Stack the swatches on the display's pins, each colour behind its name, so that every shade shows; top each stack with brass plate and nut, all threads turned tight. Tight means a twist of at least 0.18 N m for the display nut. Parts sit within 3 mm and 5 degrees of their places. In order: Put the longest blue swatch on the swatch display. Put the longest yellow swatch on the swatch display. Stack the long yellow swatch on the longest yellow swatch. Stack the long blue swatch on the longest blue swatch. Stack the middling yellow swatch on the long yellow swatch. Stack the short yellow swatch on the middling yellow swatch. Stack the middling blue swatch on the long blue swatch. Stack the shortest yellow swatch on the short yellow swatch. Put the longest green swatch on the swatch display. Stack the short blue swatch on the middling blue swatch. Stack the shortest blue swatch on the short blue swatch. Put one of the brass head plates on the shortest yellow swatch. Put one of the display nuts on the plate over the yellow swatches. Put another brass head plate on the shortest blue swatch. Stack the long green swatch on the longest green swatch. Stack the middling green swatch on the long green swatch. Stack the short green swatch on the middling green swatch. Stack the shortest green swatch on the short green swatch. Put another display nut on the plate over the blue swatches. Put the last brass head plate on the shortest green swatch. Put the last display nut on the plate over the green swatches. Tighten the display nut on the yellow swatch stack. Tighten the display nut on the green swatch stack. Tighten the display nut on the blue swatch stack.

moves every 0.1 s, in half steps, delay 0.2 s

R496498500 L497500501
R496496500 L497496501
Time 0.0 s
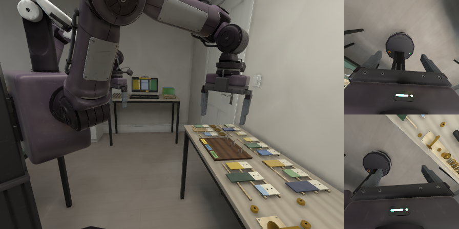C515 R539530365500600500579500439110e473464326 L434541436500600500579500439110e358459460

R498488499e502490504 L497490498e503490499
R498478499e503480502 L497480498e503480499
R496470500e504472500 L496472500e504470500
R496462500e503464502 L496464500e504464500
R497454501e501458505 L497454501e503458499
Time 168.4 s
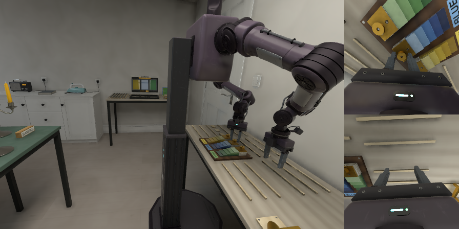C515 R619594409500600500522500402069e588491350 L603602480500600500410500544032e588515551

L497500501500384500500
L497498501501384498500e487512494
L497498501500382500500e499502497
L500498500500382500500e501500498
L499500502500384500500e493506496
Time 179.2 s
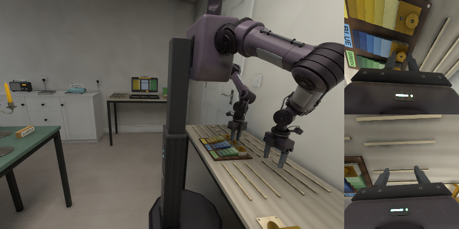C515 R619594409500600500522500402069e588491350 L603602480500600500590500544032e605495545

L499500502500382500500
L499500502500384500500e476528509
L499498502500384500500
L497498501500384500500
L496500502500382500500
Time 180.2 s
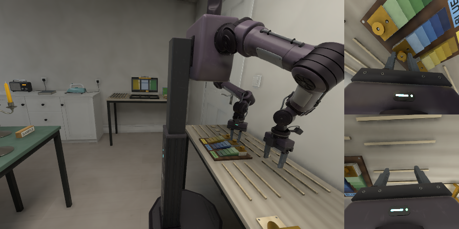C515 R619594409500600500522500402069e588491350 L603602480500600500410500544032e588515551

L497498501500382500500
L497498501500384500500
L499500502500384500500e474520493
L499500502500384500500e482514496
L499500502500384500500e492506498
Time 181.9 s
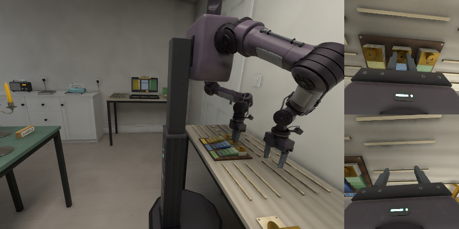C515 R619594409500600500522500402069e588491350 L603602480500600500517500401024e572527548

L499500502499608502500e543468510
L499500502500608500500
L499500502500608500500
L499500502500610500500
L499500502500610500500
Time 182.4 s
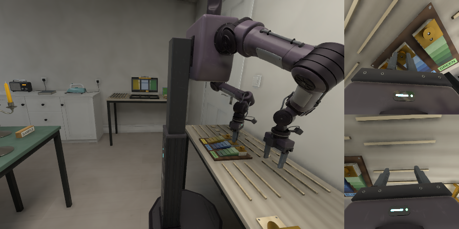C515 R619594409500600500522500402069e588491350 L603602480500600500429500430023e584518551

L499500502498608499500e534468498
L499500502498608499500
L499500502500610500500
L499500502501610498500
L499500502501610498500
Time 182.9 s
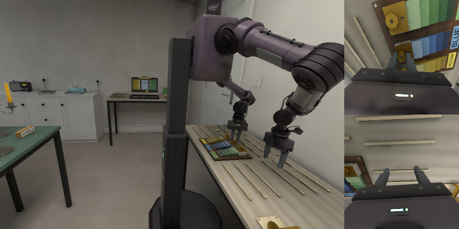C515 R619594409500600500522500402069e588491350 L603602480500600500403500526023e593511551

L499500502500610500500
L499498502500608500500
L499498502500608500500
L499498502500610500500
L500498500498610499500
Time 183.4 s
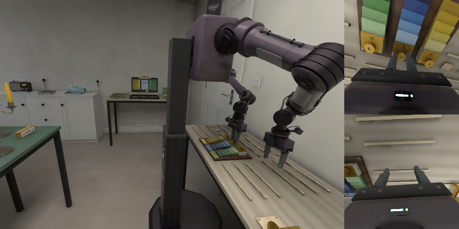C515 R619594409500600500522500402069e588491350 L603602480500600500474500596023e600502548

L500498500498608499500
L500498500498608499500
L500498500498610499500
L500498500498610499500
L500498500501608498500
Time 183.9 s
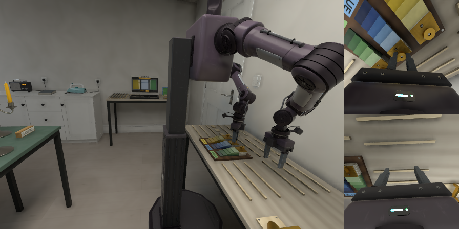C515 R619594409500600500522500402069e588491350 L603602480500600500570500572023e607493543

L500498500501608498500e508484486
L500498500498610499500e500498500
L500498500498602499500e502496497
L499498502500566500500
hold
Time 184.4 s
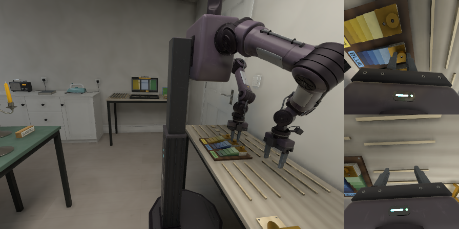C515 R619594409500600500522500402069e588491350 L603602480500600500597500477025e610486538

hold
hold
L498498499498544499500e498504503
L498498499498580499500
L499498502501558498500
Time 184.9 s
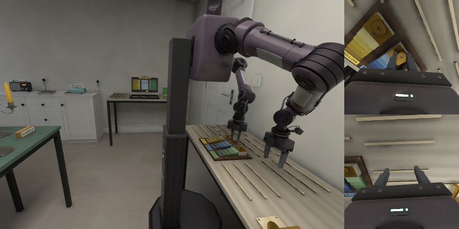C515 R619594409500600500522500402069e588491350 L603602480500600500587500450025e611485537

L499498502501520498500
hold
hold
L499498502500502500519
hold
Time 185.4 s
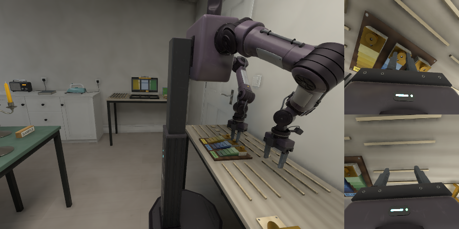C515 R619594409500600500522500402069e588491350 L603602480500600500562500421023e612484536

hold
hold
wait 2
L496496502
L496474510
L498452522
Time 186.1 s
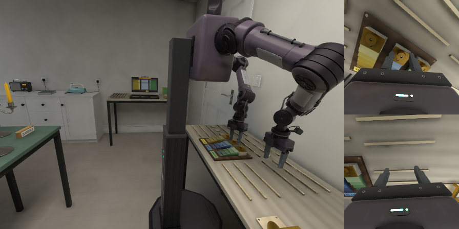C515 R619594409500600500522500402069e588491350 L603602480500600500561500421042e612484536

L499448551
L498452581500500500527
L497458597
L497462601
L498464599
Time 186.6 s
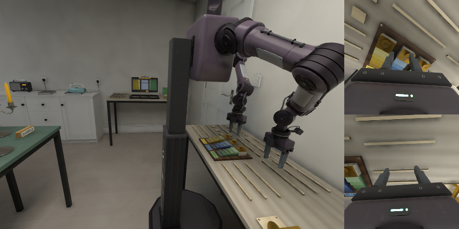C515 R619594409500600500522500402069e588491350 L603592490500600500561500421042e611474547

L498466595
L499470582e448472578
L499478563e444494569
L497488536
hold
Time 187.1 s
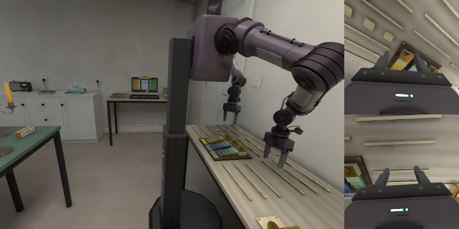C515 R619594409500600500522500402069e588491350 L603582516500600500561500421069e599462571

L500500500500500500500
hold
hold
hold
hold
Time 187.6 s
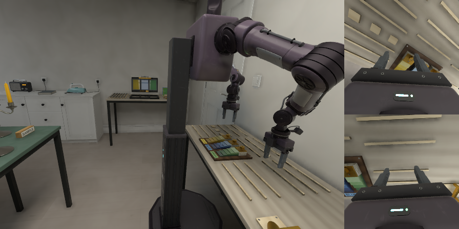C515 R619594409500600500522500402069e588491350 L604581521500600500561500421069e595462576

hold
hold
hold
hold
hold
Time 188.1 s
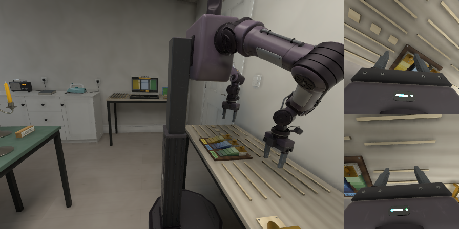C515 R619594409500600500522500402069e588491350 L603581521500600500561500421069e595462576

hold
hold
hold
hold
hold
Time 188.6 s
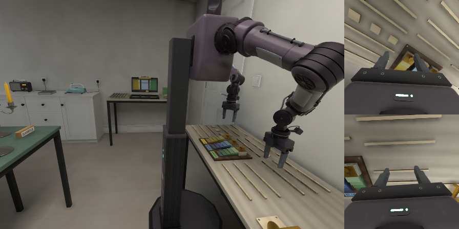C515 R619594409500600500522500402069e588491350 L603581521500600500561500421069e595462576

done
